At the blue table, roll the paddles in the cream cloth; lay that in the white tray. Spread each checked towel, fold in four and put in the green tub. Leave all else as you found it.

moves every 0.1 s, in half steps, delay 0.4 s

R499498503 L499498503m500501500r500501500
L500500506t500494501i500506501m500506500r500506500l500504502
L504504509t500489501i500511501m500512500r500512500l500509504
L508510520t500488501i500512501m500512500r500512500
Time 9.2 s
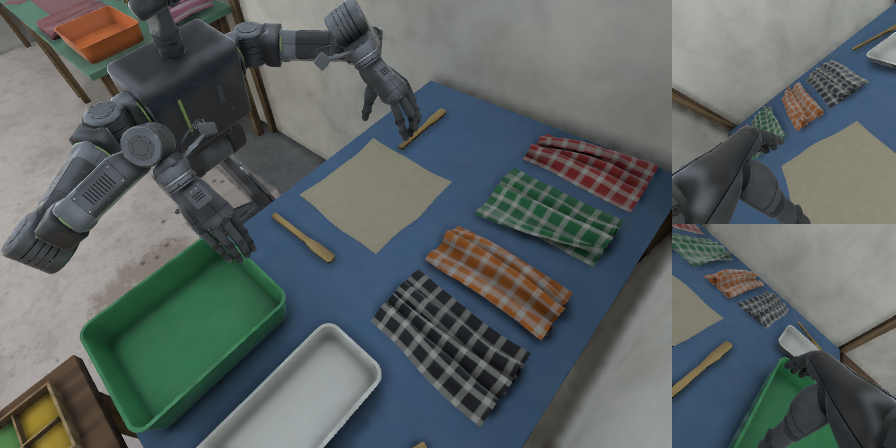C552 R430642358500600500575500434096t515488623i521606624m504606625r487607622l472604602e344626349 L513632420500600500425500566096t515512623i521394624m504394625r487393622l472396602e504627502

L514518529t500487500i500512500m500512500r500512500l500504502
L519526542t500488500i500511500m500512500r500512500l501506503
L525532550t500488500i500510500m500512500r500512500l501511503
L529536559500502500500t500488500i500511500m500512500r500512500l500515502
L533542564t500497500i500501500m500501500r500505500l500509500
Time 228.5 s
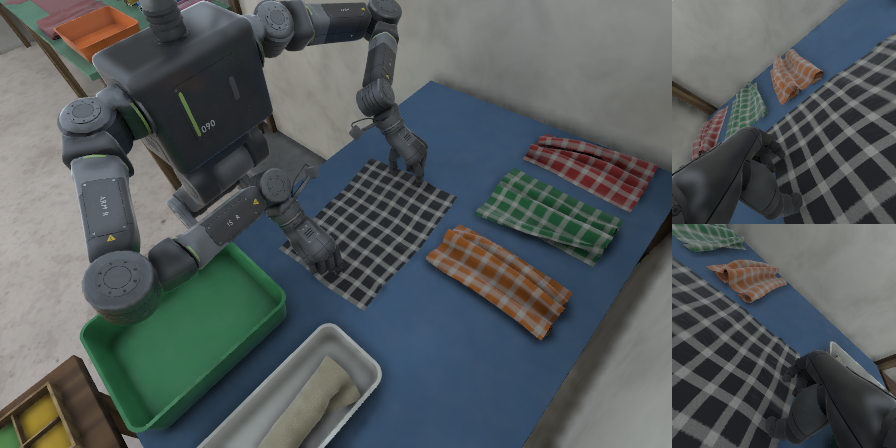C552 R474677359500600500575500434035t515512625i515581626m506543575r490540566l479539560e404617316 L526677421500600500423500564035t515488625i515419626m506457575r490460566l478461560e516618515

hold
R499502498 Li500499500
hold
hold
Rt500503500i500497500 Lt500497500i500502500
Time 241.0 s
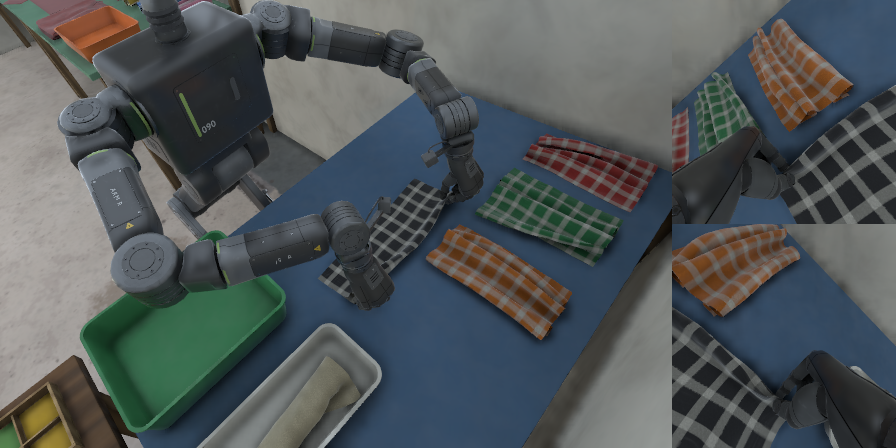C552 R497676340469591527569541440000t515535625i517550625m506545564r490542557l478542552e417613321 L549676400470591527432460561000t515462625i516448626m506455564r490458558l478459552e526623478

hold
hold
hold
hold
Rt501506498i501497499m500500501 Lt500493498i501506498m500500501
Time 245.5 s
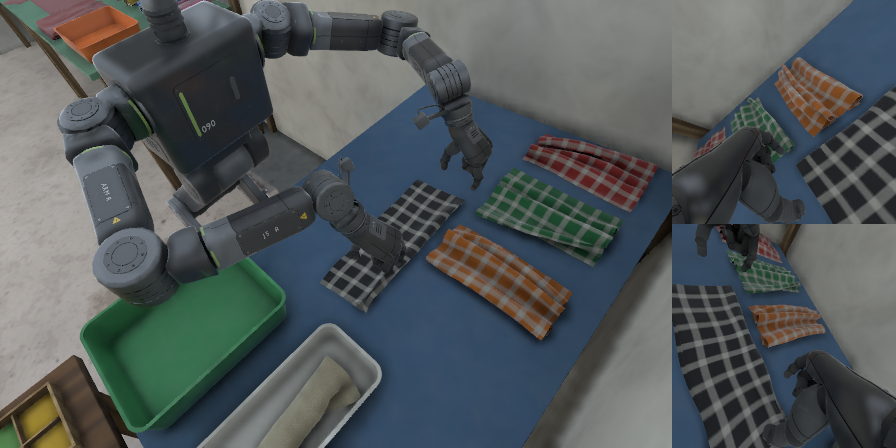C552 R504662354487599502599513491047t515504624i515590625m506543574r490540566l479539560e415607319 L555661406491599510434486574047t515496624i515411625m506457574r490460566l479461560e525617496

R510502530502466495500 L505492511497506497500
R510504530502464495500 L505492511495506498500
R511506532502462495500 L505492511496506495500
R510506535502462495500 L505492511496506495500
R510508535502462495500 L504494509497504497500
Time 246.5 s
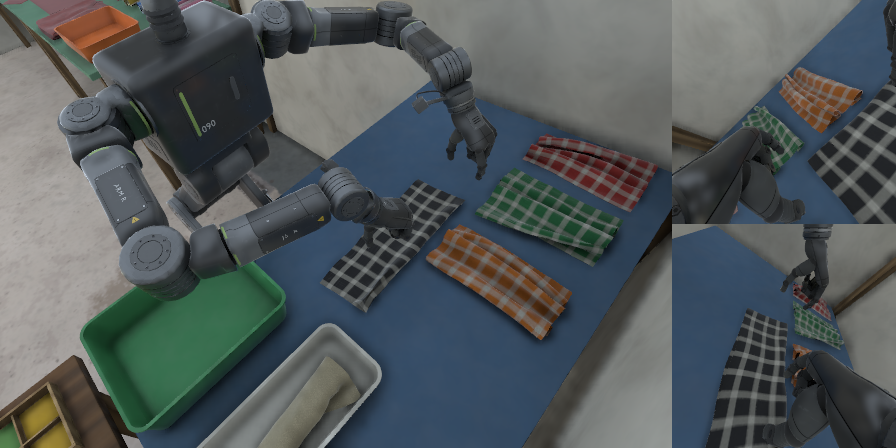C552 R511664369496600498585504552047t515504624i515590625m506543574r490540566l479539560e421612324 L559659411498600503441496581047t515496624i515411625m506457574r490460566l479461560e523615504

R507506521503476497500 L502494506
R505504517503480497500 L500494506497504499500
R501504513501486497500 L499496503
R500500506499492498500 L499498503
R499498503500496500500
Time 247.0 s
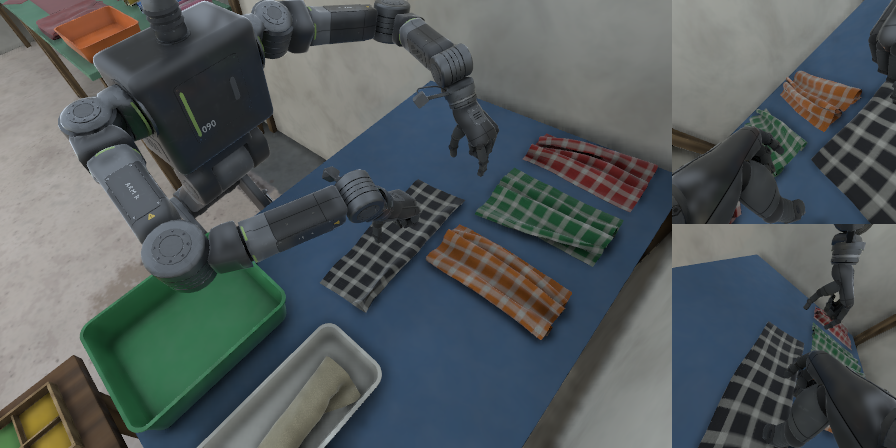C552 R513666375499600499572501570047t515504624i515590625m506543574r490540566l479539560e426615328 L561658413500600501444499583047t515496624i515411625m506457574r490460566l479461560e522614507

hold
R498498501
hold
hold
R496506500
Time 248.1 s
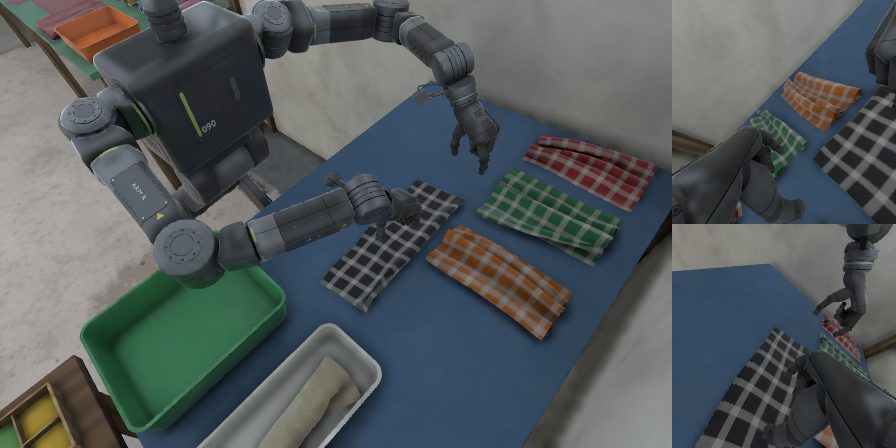C552 R514670377500600500566500575047t515504624i515590625m506543574r490540566l479539560e427618330 L561658413500600500445500583047t515496624i515411625m506457574r490460566l479461560e521613507

R498520501
R498514501
R498510501
hold
hold
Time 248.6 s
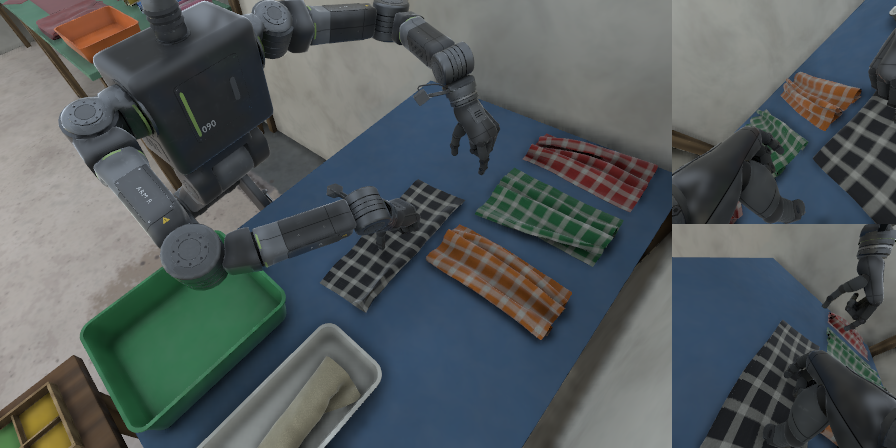C552 R514678378499600500566500575047t515504624i515590625m506543574r490540566l479539560e427623332 L561658413500600500445500583047t515496624i515411625m506457574r490460566l479461560e521613507

hold
Rt500506500i500494500
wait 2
Rt500505500i500494500
Rt500505500
Rt500505500i500495500
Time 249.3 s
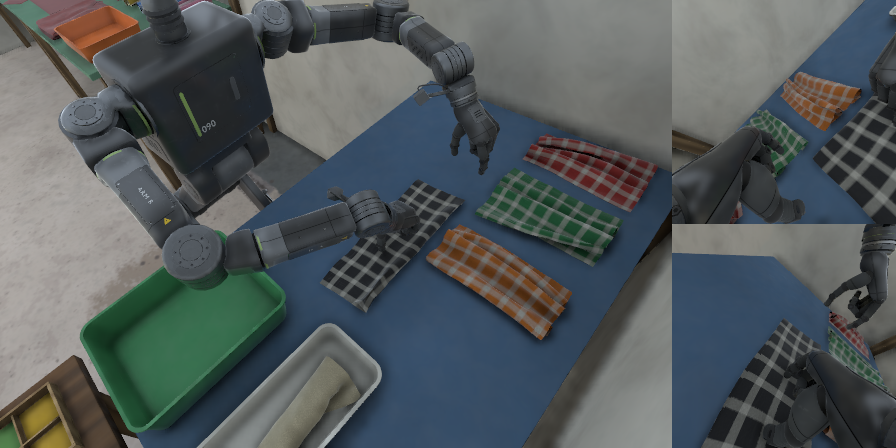C552 R514679378500600500567500575044t515506624i515587625m506543574r490540566l479539560e427623332 L561658413500600500445500583047t515496624i515411625m506457574r490460566l479461560e521613507

Rt500504500i500495500
Rt500504500i500495500
Rt500504500i500495500
Ri500495500
Rt500504500i500495500
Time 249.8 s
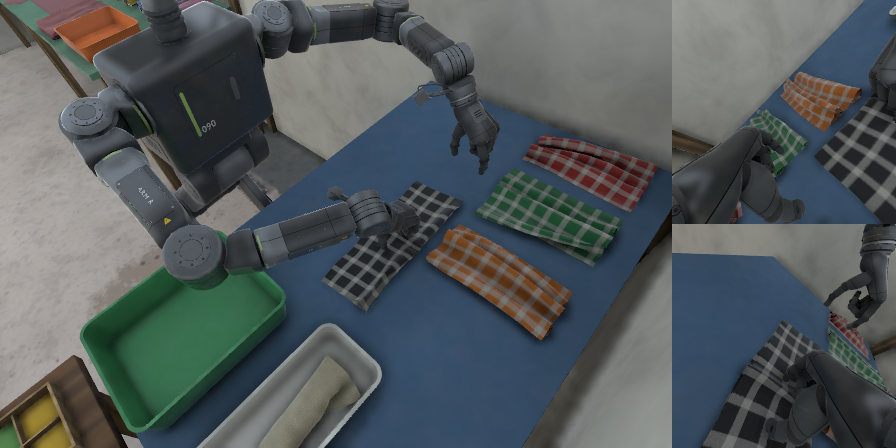C552 R514679378500600500567500575035t515512624i515581625m506543574r490540566l479539560e427623332 L561658413500600500445500583047t515496624i515411625m506457574r490460566l479461560e521613507

Rt501504500i501495500
Rt501504500i501495500
Rt500504500i500495500
Rt500504500i500495500
Rt500504500i500495500
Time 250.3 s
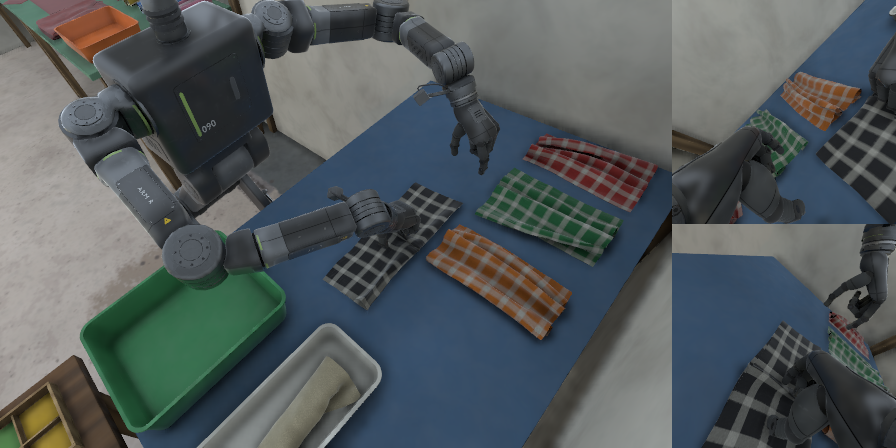C552 R514679378500600500567500575029t514516624i515576625m506543574r490540566l479539560e427623332 L561658413500600500445500583047t515496624i515411625m506457574r490460566l479461560e521613507

Rt500504500i500495500
Rt500504500i500495500
Rt500504500i500494500
Rt500505500i500494500
Rt500505500i500494500
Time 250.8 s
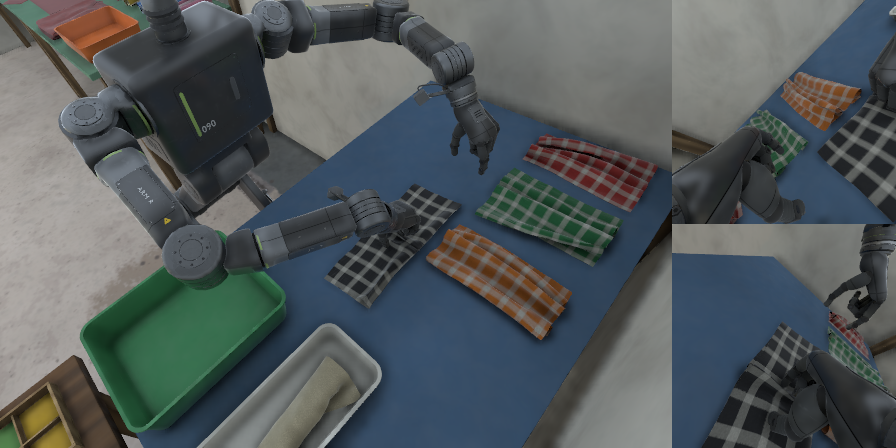C552 R514679378500600500567500575022t515520624i515571626m506543574r490540566l479539560e427623332 L561658413500600500445500583047t515496624i515411625m506457574r490460566l479461560e522613507

Rt500505500i501493500
Rt500505500i501493500
Rt500505500i501492500
Rt500505500i501492499
Rt500505500i501492499
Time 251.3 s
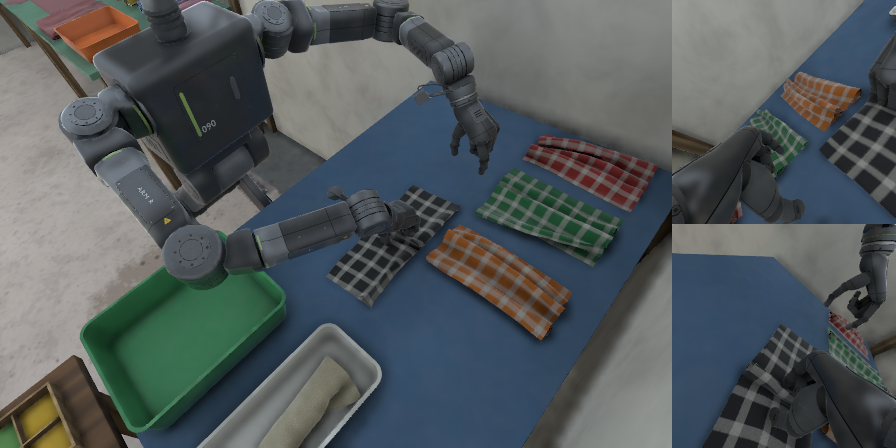C552 R514679378500600500567500575013t515525624i515564626m506543574r490540566l479539560e427623332 L561658413500600500445500583047t515496624i515411625m506457574r490460566l479461560e521613507

Rt500506500i501492499
Rt500506500
Rt500507499i501493498
hold
Rt501511497i502490497m500500498r500500498l500500498
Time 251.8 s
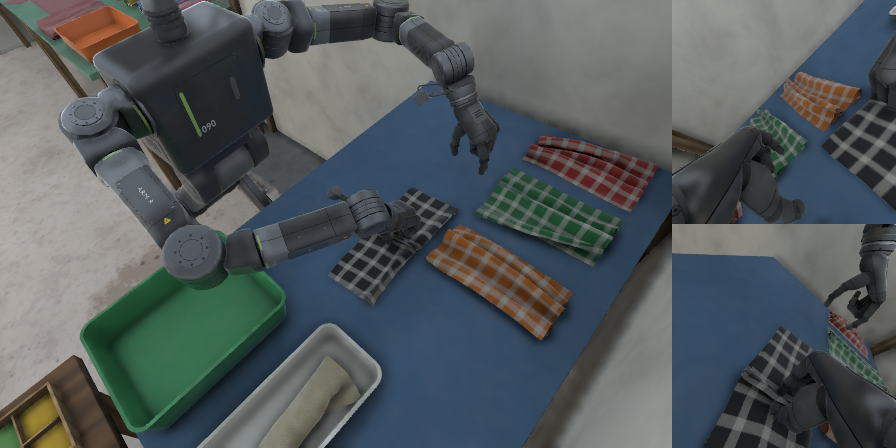C552 R514679378500600500567500575003t515530625i516555626m506543574r490540566l479539560e427623332 L561658413500600500445500583047t515496624i515411625m506457574r490460566l479461560e521613507

Rt501511497i502489497m500500497r500500497
Rm500500497r500500497l501500497
Rm500500497r500500497
Rm500500497r500500497l501501498
Rm500500497r500500497l500500498
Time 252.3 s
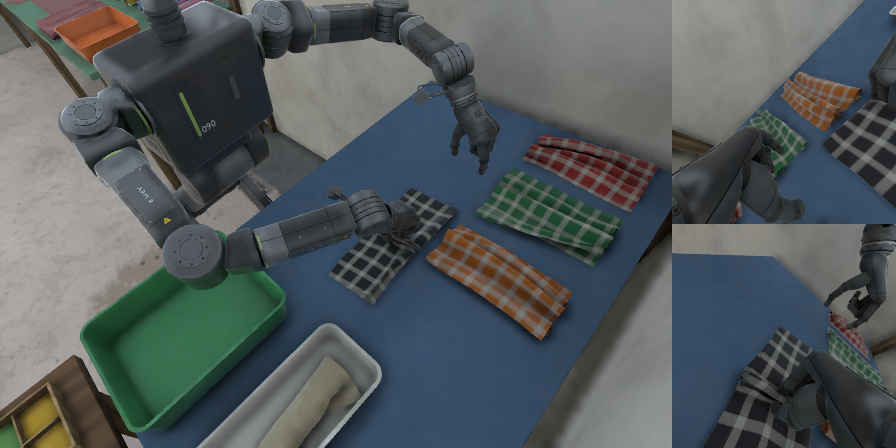C552 R514679378500600500567500575000t515533625i517552626m506543573r490540564l478539558e427623332 L561658413500600500445500583047t515496624i515411625m506457574r490460566l479461560e521613507

Rm500500497r500500497l500500498
Rm500500497r500501498l500500498
Rm500500497l500501498
Rm500501498r500501499
Rr500501499l500501499
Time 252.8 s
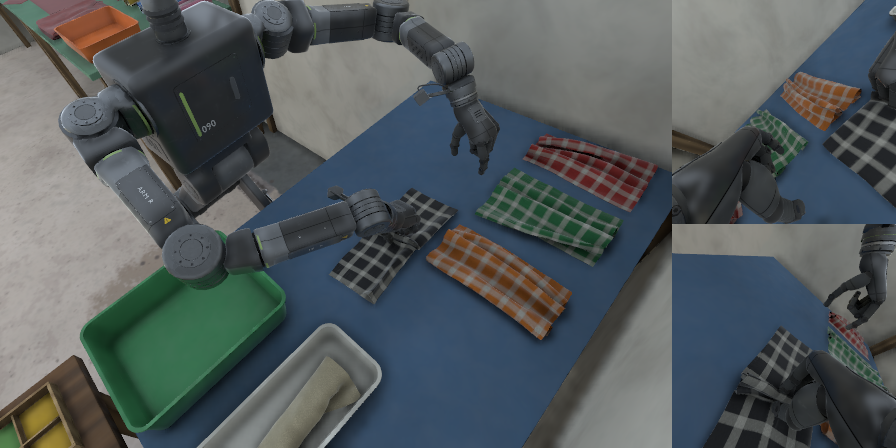C552 R514679378500600500567500575000t515533625i517552626m506543568r490540560l479540554e427623332 L561658413500600500445500583047t515496624i515411625m506457574r490460566l479461560e521613507

Rm500501499
Rr499501499
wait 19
R495498498
R495490498
R496478500
R498466501e502478495
R498456501e504472494
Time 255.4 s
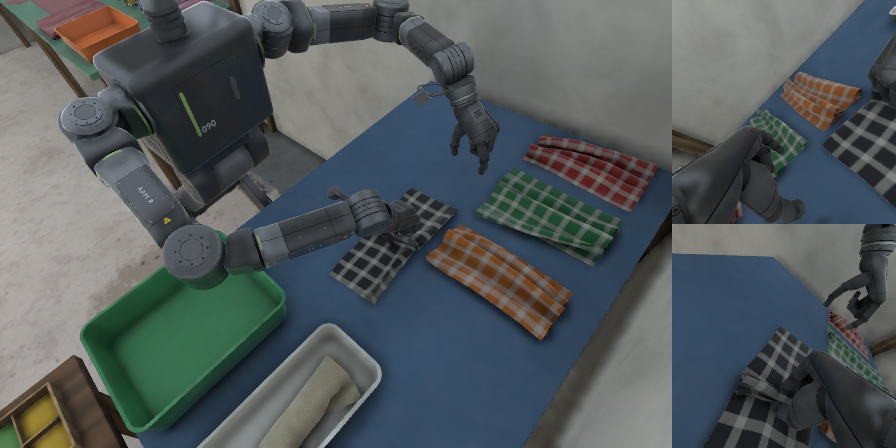C552 R514679378500600500567500575000t515533625i517552626m506545564r490542557l478541552e427623332 L561658413500600500445500583047t515496624i515411625m506457574r490460566l479461560e521613507

R498452501
R498450501
R499448503
R499446503
R499444503
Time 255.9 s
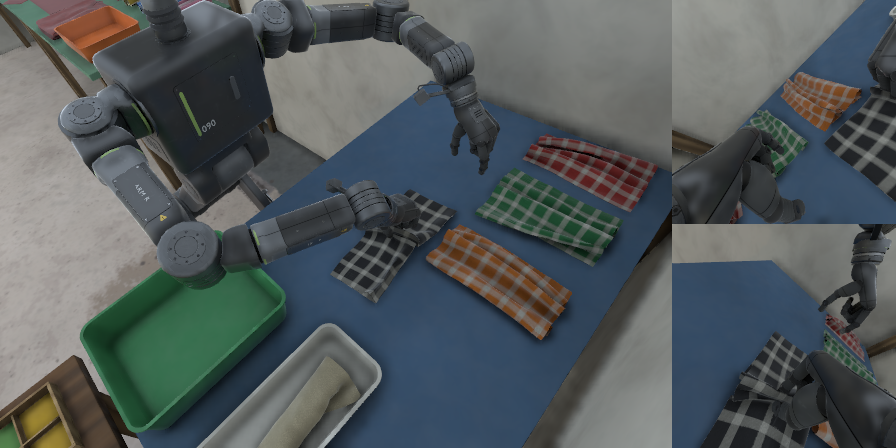C552 R514672378500600500566500575000t515534625i517552626m506545564r490542557l478541552e427618330 L561658413500600500445500583047t515496624i515411625m506457574r490460566l479461560e521613507

R499440503
R500434504
R500428506e511460500
R500428506e511456500
R500430504
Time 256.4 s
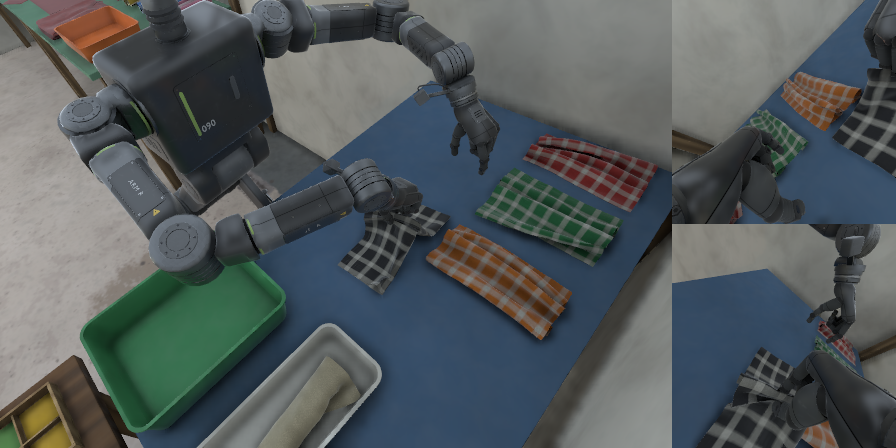C552 R514659378500600500567500575000t515534625i517552626m506545564r490542557l478541552e428612329 L561658413500600500445500583047t515496624i515411625m506457574r490460566l479461560e521613507

R500434504
R500440504
R500448504
R497462503
R497472503
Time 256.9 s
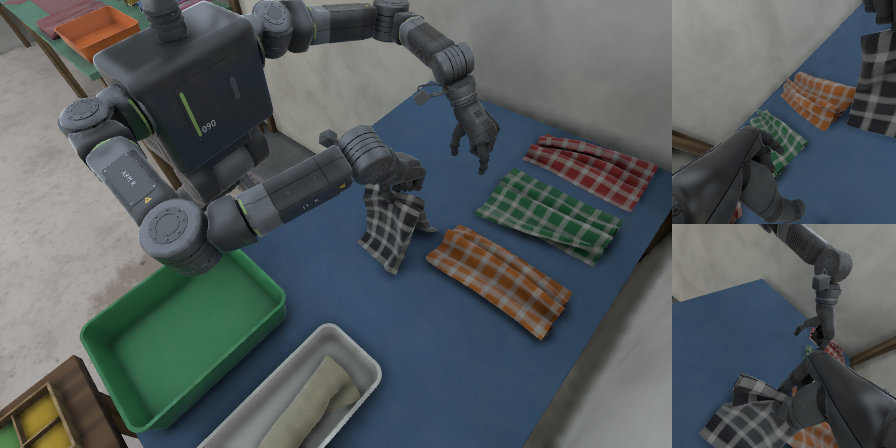C552 R515642380500600500566500575000t515534625i517552626m506545564r490542557l478541552e430603329 L561658413500600500445500583047t515496624i515411625m506457574r490460566l479461560e521613507

hold
R498494501
hold
hold
hold
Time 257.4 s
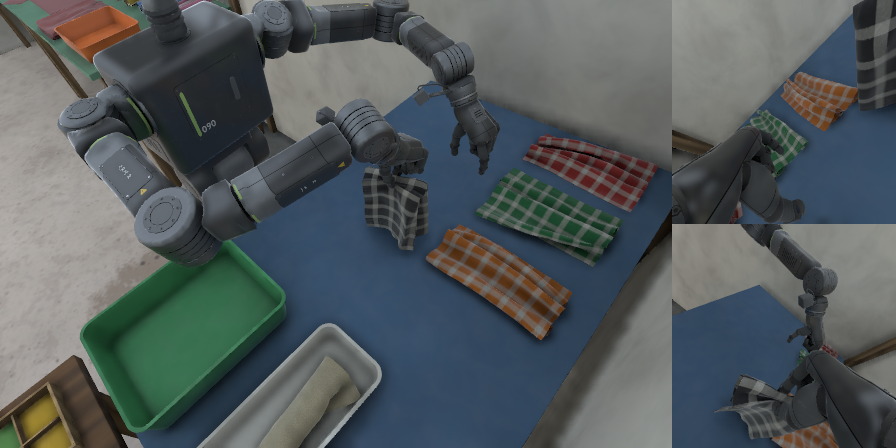C552 R515634381500600500566500575000t515534625i517552626m506545564r490542557l478541552e431599330 L561658413500600500445500583047t515496624i515411625m506457574r490460566l479461560e521613507

hold
hold
hold
hold
hold
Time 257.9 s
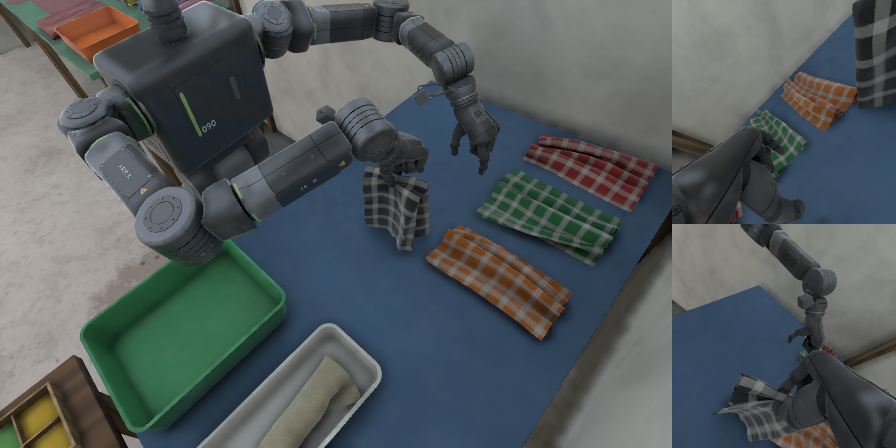C552 R515634381500600500566500575000t515534625i517552626m506545564r490542557l478541552e431599330 L561658413500600500445500583047t515496624i515411625m506457574r490460566l479461560e521613507

hold
hold
hold
hold
hold
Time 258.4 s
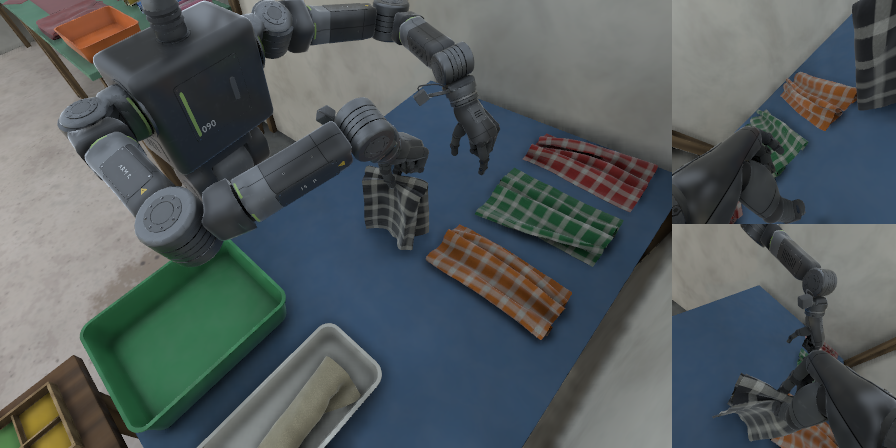C552 R515634381500600500566500575000t515534625i517552626m506545564r490542557l478541552e431599330 L561658413500600500445500583047t515496624i515411625m506457574r490460566l479461560e521613507

hold
hold
hold
hold
R495502498
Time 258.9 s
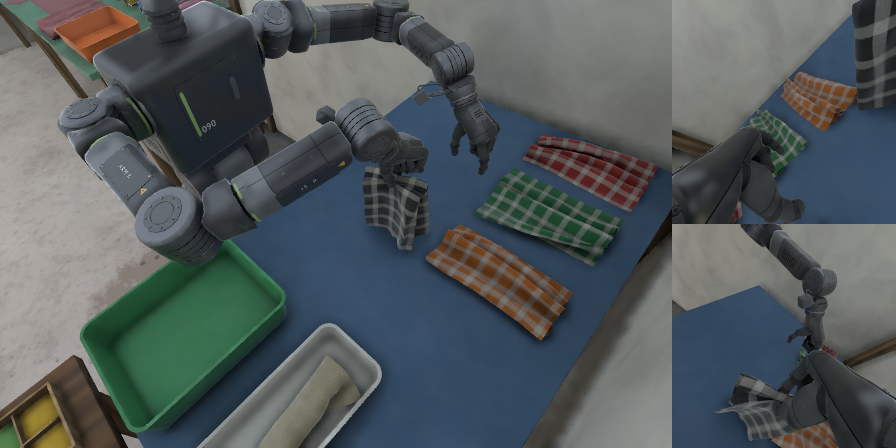C552 R515634381500600500566500575000t515534625i517552626m506545564r490542557l478541552e431599330 L561658413500600500445500583047t515496624i515411625m506457574r490460566l479461560e521613507

R491508495501500497500
R487516490
R485522485503500497500
R483526481503500497500
R481532480505500496500
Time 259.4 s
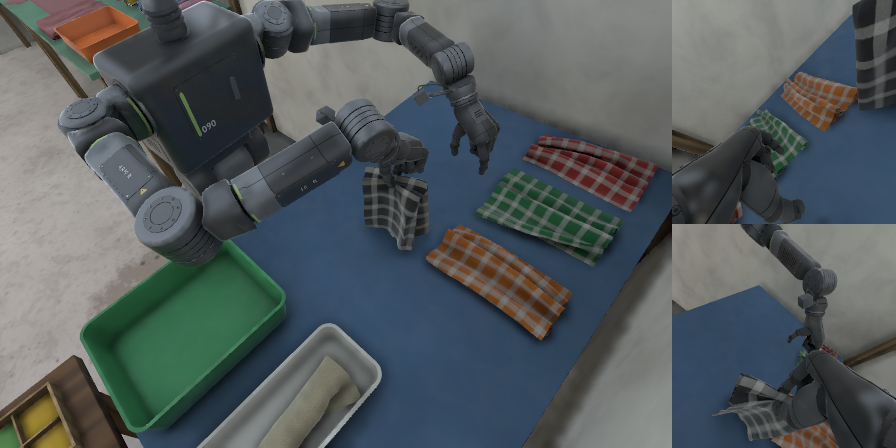C552 R515635380500600500566500575000t515534625i517552626m506545564r490542557l478541552e431600329 L561658413500600500445500583047t515496624i515411625m506457574r490460566l479461560e521613507

R477536477505500496500e470526480
R471542473507500495500e462530477
R468548465510500492500e452538472
R463556463511500491500
R461556458511500491500
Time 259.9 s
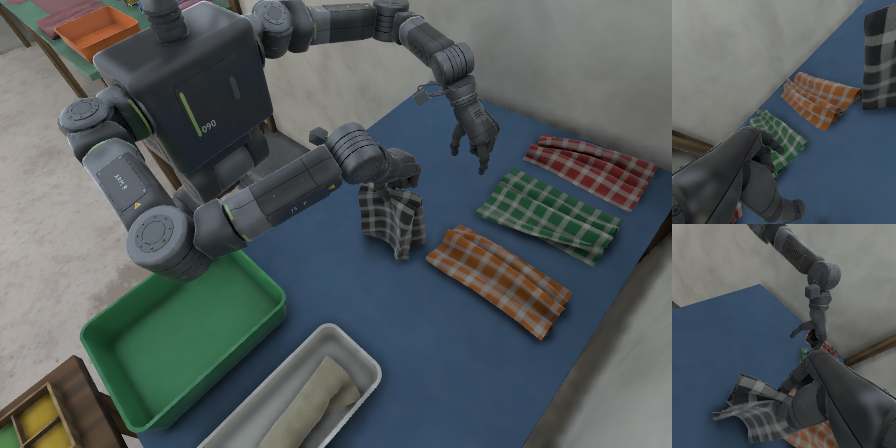C552 R511642376503600503566496575000t515534625i517552626m506545564r490542557l478541552e425606325 L561658413500600500445500583047t515496624i515411625m506457574r490460566l479461560e521613507

R462552460511500491500
R464552459512500488500
R462552460512500488500
R461550458512498488500
R462546460513498490500
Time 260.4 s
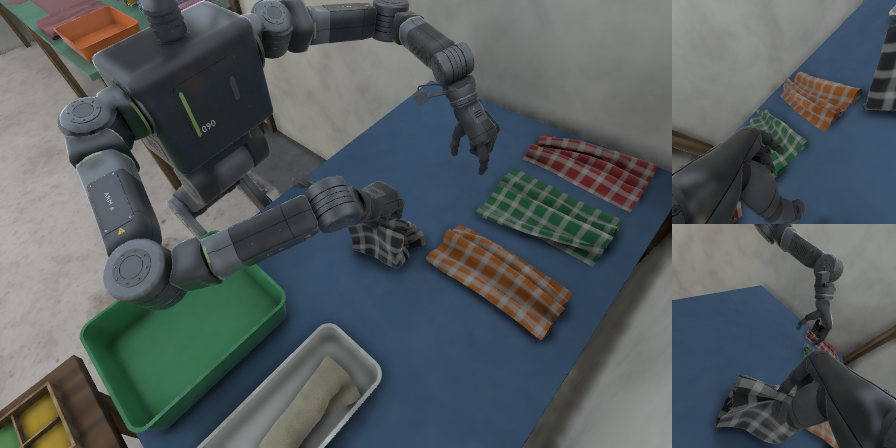C552 R503655367510599511566485574000t515534625i517552626m506545564r490542557l478541552e411617319 L561658413500600500445500583047t515496624i515411625m506457574r490460566l479461560e521613507

R464542461511500491500
R468538464511500491500
R468532465510500492500
R469528467510500492500
R472524468508500492500
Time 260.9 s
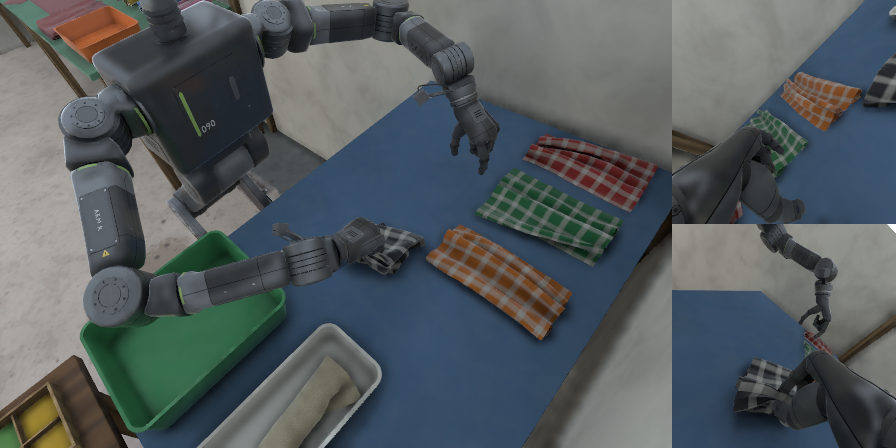C552 R495667358519596522563471572000t515534625i517552626m506545564r490542557l478541552e396628317 L561658413500600500445500583047t515496624i515411625m506457574r490460566l479461560e521613508

R473522472508500492500e470514501
R478516479507500495500
R485510485
R492504492502500499500
hold
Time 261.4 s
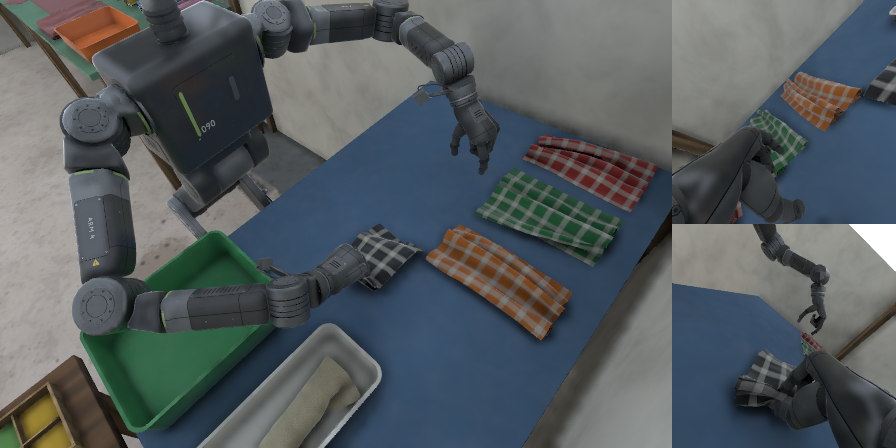C552 R488674351525592529561462569000t515534625i517552626m506545564r490542557l478541552e387635318 L561658413500600500445500583047t515496624i515411625m506457574r490460566l479461560e521613508

hold
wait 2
Ri501491497
Rt501502499i500500499m500499502r500500502l501499501
Rt500490500i498515501m500500506l501498503
R497496499t500483500i498525501m500500506r500500505l501498506
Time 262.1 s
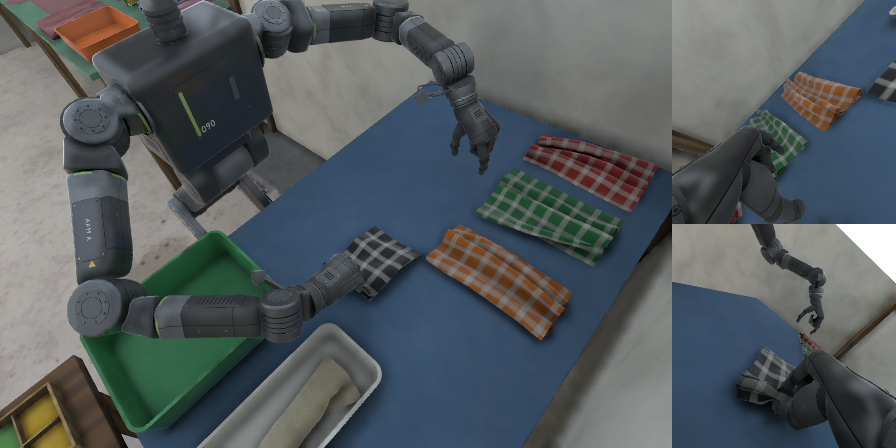C552 R487676348526592530561460568000t515534625i517552626m506545564r490542557l478541552e385635318 L561658413500600500445500583047t515496624i515411625m506457574r490460566l479461560e521613508

R497496499498500501500t500483500i498525500m500500506r500499503l500499505
R498494501496500502500i500514499m500500502r500500502
R498494501496500502500i500505499m500500502r500500502l500500502
R498492501497500503500t500499500i500501499m500500502
R497488499495500504500r500500502
R498484501492500506500
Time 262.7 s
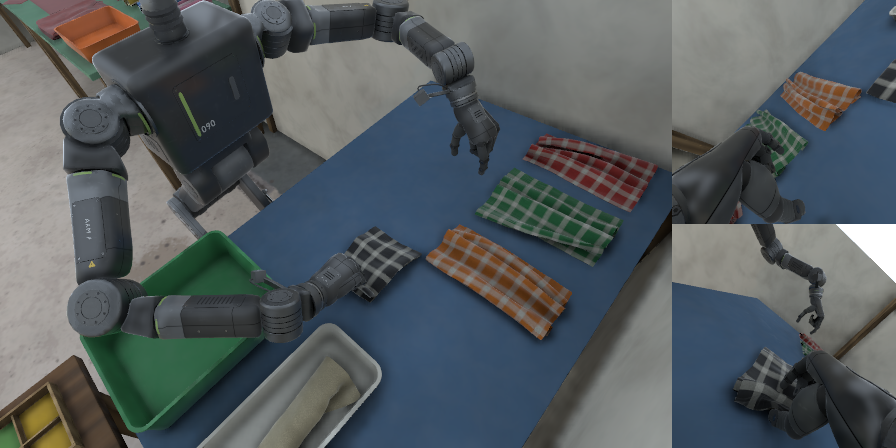C552 R487676348526592530561460569027t515517625i515576627m506544572r490541562l479539558e385635318 L561658413500600500445500583047t515496624i515411625m506457574r490460566l479461560e521613508

R498480501489500509500r500499501
R499474503486500512500r500499501
R501466502483500516500
R502464504481500517500
R502468504484500513500
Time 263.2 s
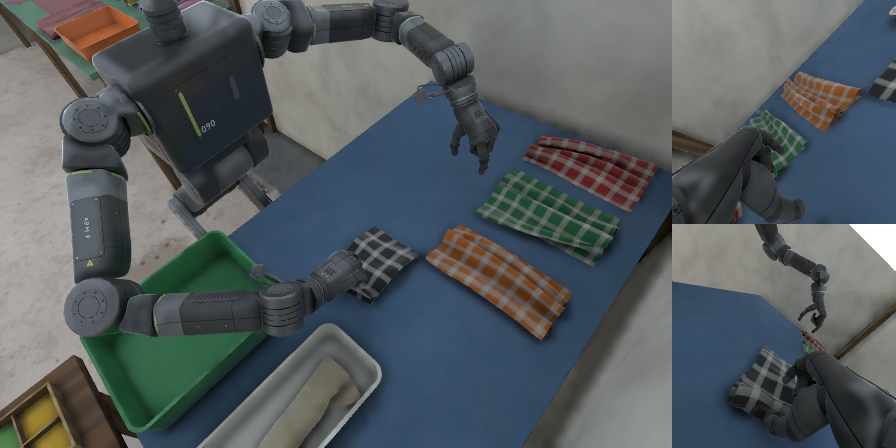C552 R487674348523594525562466571031t515515625i515578625m506544574r490541565l478539560e386631316 L561658413500600500445500583047t515496624i515411625m506457574r490460566l479461560e521613508

R499476503489500509500
R496486502493500505500
R497492499
hold
hold
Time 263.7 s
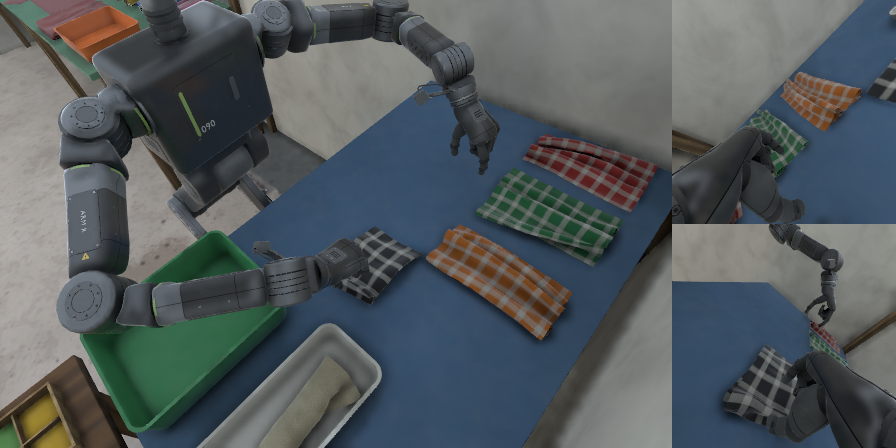C552 R487667349511599512565483574031t515515625i515578625m506544574r490540566l478539560e392623314 L561658413500600500445500583047t515496624i515411625m506457574r490460566l479461560e521613508

hold
R497508497502500499500t500502500i500498500
R495518493504500498500t501507499i501494499m500500499r500500499l501500499
R494530492503500497500t500502500i500499500m500499500r500500501l501500500
R494534492503500497500t500505500i500495500m500499499r500500499l500500499
R494534496503500497500t500499500i500501500m500500501r500500501l500500501
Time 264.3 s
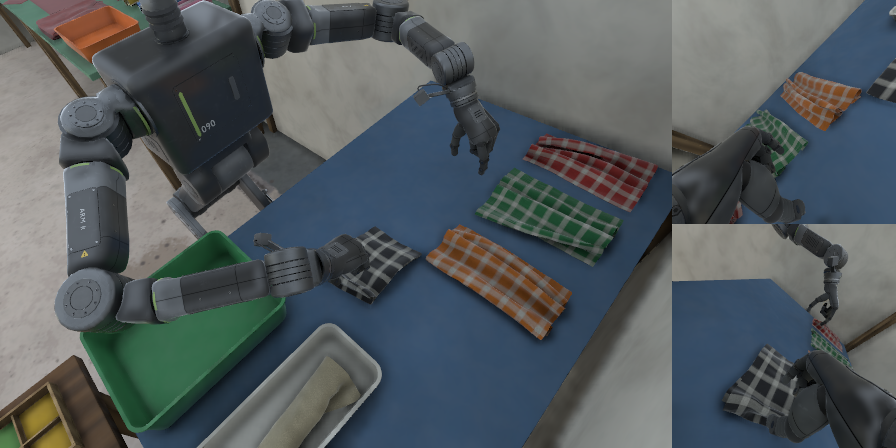C552 R487666349510599510565486574031t515515625i515578625m506544574r490540566l478539560e392622314 L561658413500600500445500583047t515496624i515411625m506457574r490460566l479461560e521613508

R495530498t500499500i500501500e497510503
R498524501
R497522499
R498518501
R497514499
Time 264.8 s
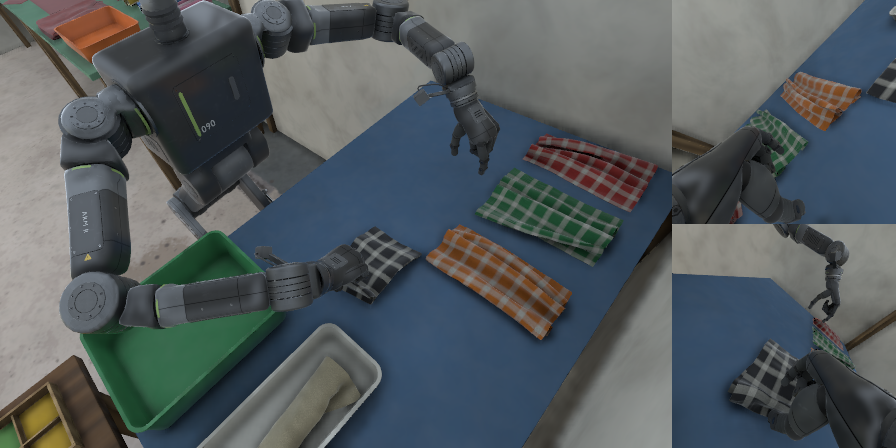C552 R486673347511598513565483574024t515520624i515574625m506543574r490540566l479539560e390627315 L561658413500600500445500583047t515496624i515411625m506457574r490460566l479461560e521613508

hold
hold
hold
Rt500505500i500496500
hold
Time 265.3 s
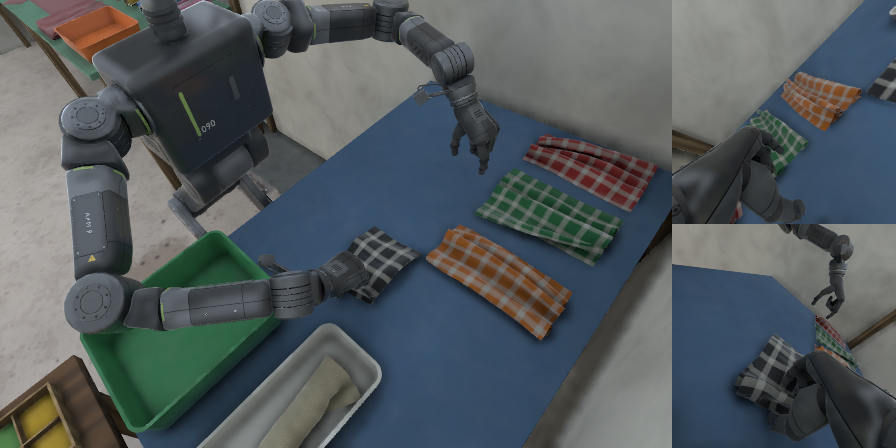C552 R486678347512598513565482574026t515519624i515575625m506544574r490540566l479539560e390628316 L561658413500600500445500583047t515496624i515411625m506457574r490460566l479461560e521613508

Ri500496500
Rt500504500i500496500
Rt500504500i500496500
Rt500504500i500496500
Rt500504500i500496500
Rt500504500i500496500
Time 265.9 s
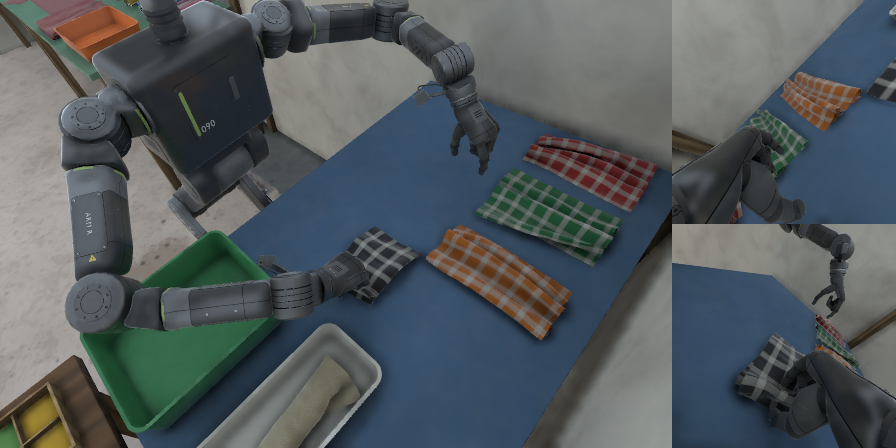C552 R486678347511598513565483574019t515523624i515571625m506544574r490540566l479539560e390628316 L561658413500600500445500583047t515496624i515411625m506457574r490460566l479461560e521613507

Rt500504500i500495500
Rt500504500i500495500
Rt499504500i500495500
Rt499504500i500495500
Rt500504500i501495500
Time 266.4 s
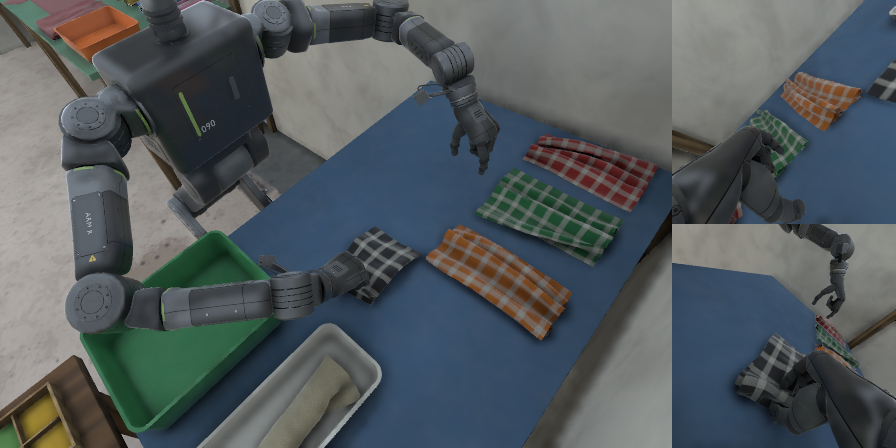C552 R486678347512598513565483574010t516530624i515565625m506544574r490540566l479539560e390628316 L561658413500600500445500583047t515496624i515411625m506457574r490460566l479461560e521613508

Rt500505500i501495500
Rt500505500i501494500
Rt500505500i500494500
Rt500506500i501493499
Rt500508500i501492498
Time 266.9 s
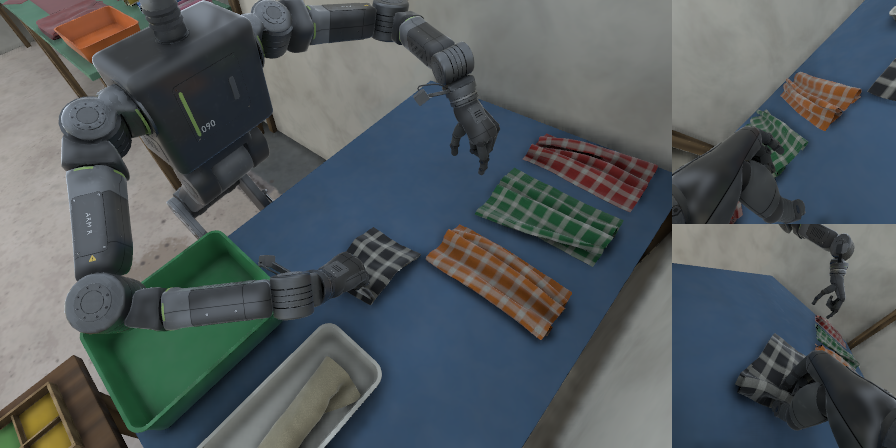C552 R486678347512598513565482574001t515535625i516558626m506544574r490540566l479539560e390628316 L561658413500600500445500583047t515496624i515411625m506457574r490460566l479461560e521613508

Rt501507499i501495499
Rt501511496i501490497m500500499r500500499l500500498
Rt501515495i502486495m500500497r500500497l501500497
Rt501515496
Rm500500497r500500497l501501497
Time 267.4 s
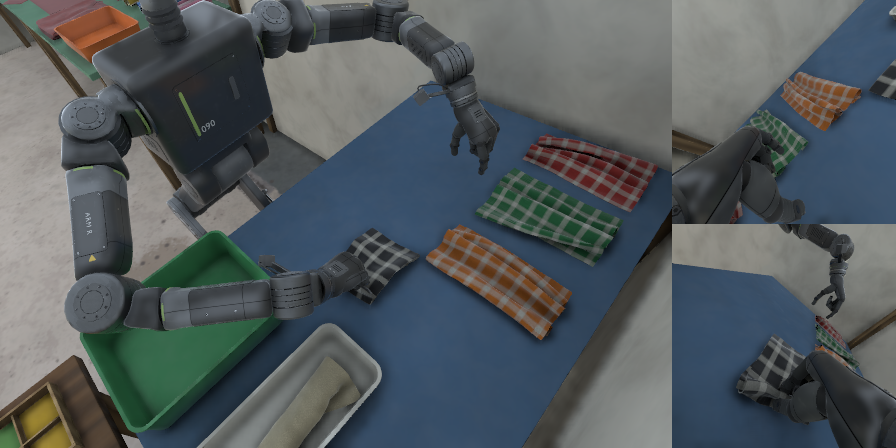C552 R486678347512598513565482574000t514538627i516554626m506544574r490540566l479539560e390628316 L561658413500600500445500583047t515496624i515411625m506457574r490460566l479461560e521613507

Rm500500497r500500497
Rm500500497r500500497l500500498
Rm500500497r500500497l500500498
Rm500500497l500500498
Rm500500497r500501498l500501498
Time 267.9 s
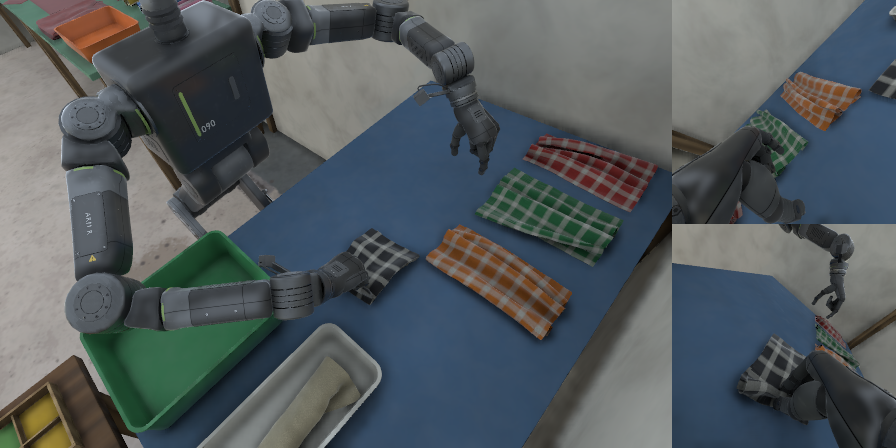C552 R486678347512598513565482574000t514538626i516554626m507544571r490540562l479539556e390628316 L561658413500600500445500583047t515496624i515411625m506457574r490460566l479461560e521613507

hold
Rm500501498r500501499l500501499
Rr500501499
hold
hold
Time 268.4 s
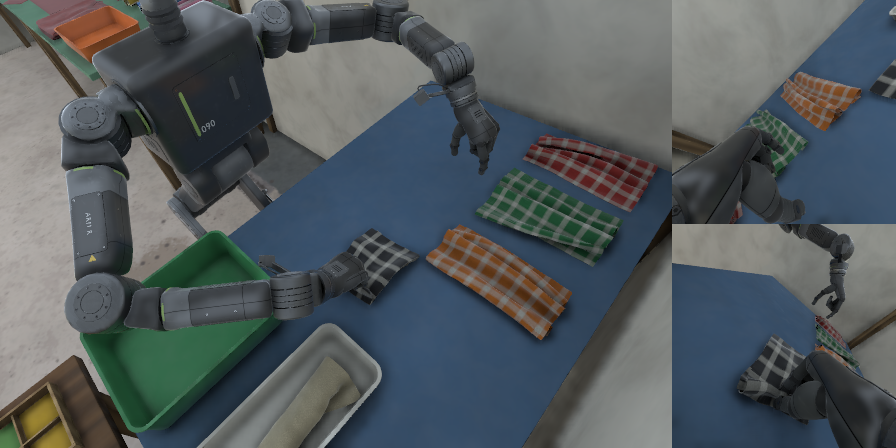C552 R486678347512598513565482574000t514539626i516554626m507545565r490541558l478541552e390628316 L561658413500600500445500583047t515496624i515411625m506457574r490460566l479461560e521613508

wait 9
R499494503498500501500
R500488504
R502478506496500502500
R505470507497500503500
R506460508495500504500
R506456510495500504500
R506454510495500504500
R506452510495500504500
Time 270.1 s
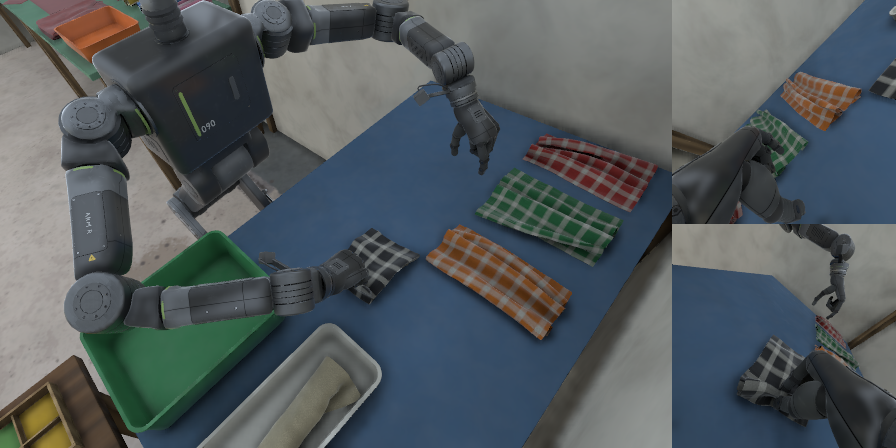C552 R487676348511599511565484574000t514539626i516554626m507545564r490542558l478541552e392626315 L561658413500600500445500583047t515496624i515411625m506457574r490460566l479461560e521613508

R506446508495500504500
R504442509
R506432508497500503500e519458494
R506426508495500504500
R506418508493500505500
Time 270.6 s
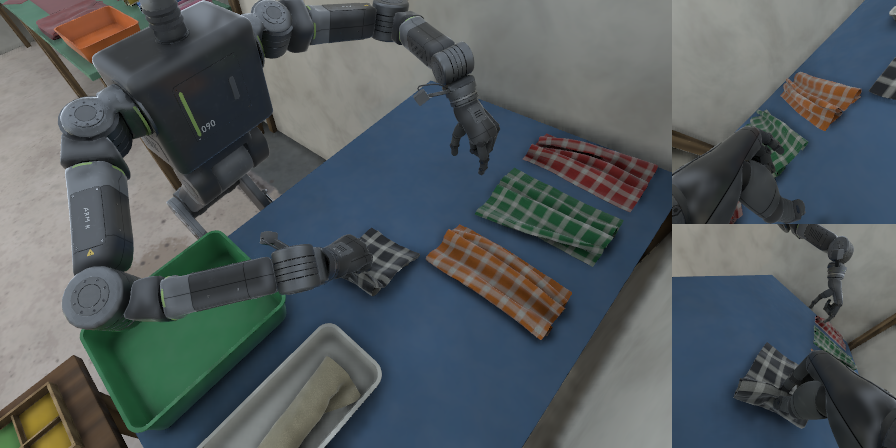C552 R489666350507599508566490575000t514539626i516554626m507545564r490542558l478541552e396620314 L561658413500600500445500583047t515496624i515411625m506457574r490460566l479461560e521613508

R504418509495500504500
R506416508495500504500
R505420507495500504500
R503428507
R502438506497500503500e519460503
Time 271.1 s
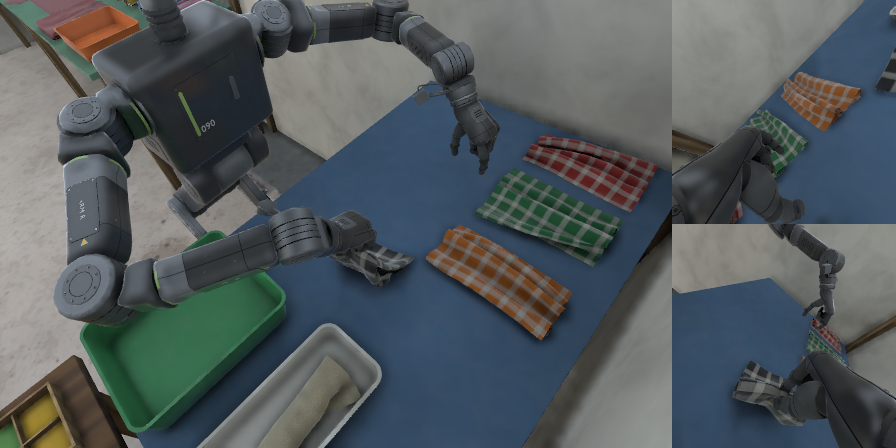C552 R490649352503600504566495575000t514539626i516554626m507545564r490542558l478541552e401610313 L561658413500600500445500583047t515496624i515411625m506457574r490460566l479461560e521613508

R500456504
R499470503
R498484501
hold
hold
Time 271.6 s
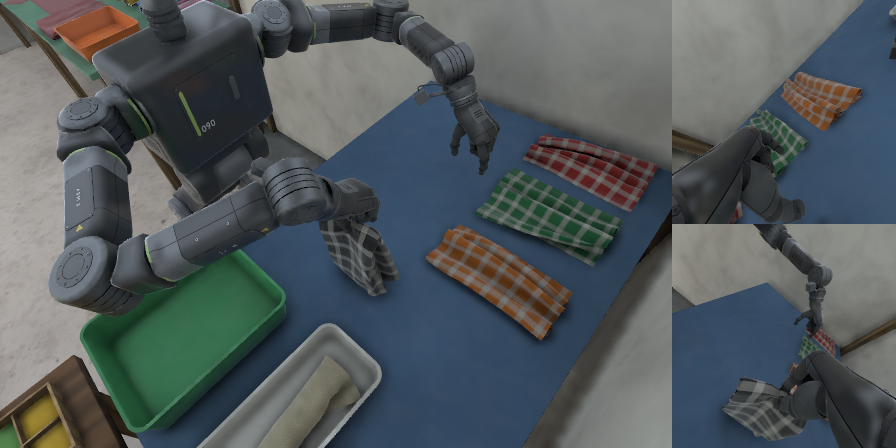C552 R492632354500600500566499575000t514539626i516554626m507545564r490542558l478541552e405601313 L561658413500600500445500583047t515496624i515411625m506457574r490460566l479461560e521613508

hold
hold
hold
hold
hold
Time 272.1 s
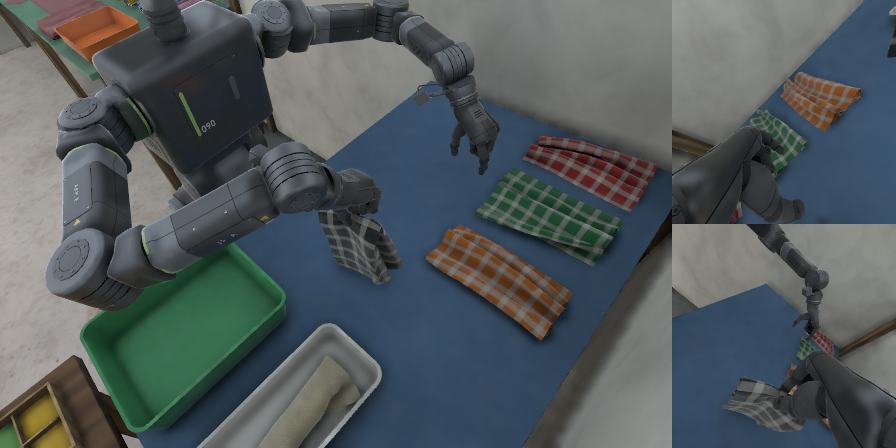C552 R492629354500600500566500575000t514539626i516554626m507545564r490542558l478541552e406600314 L561658413500600500445500583047t515496624i515411625m506457574r490460566l479461560e521613508

hold
hold
hold
hold
hold
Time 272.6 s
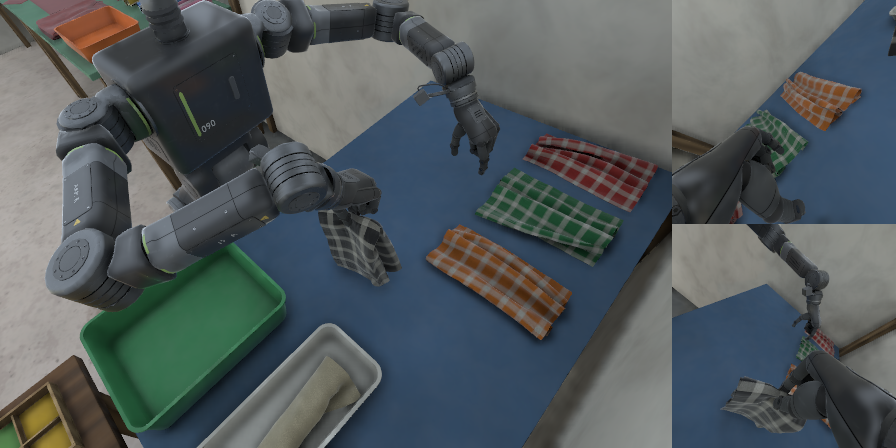C552 R492629354500600500566500575000t514539626i516554626m507545564r490542558l478541552e406600314 L561658413500600500445500583047t515496624i515411625m506457574r490460566l479461560e521613508

hold
hold
hold
hold
hold
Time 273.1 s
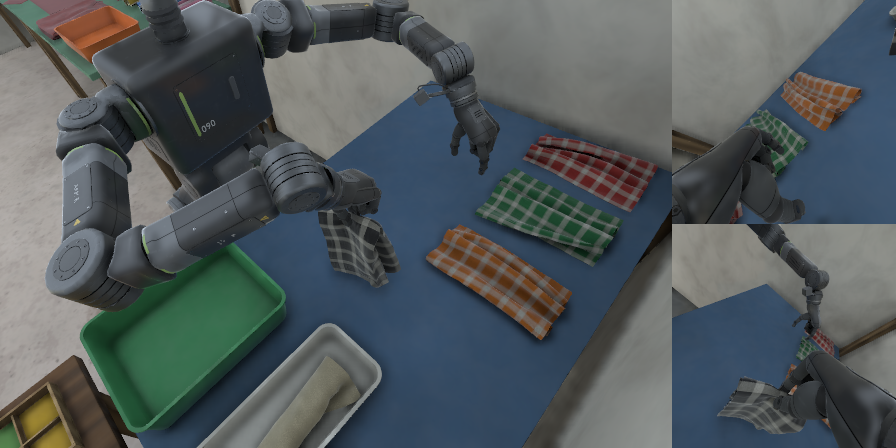C552 R492629354500600500566500575000t514539626i516554626m507545564r490542558l478541552e406600314 L561658413500600500445500583047t515496624i515411625m506457574r490460566l479461560e521613508

hold
hold
hold
hold
hold
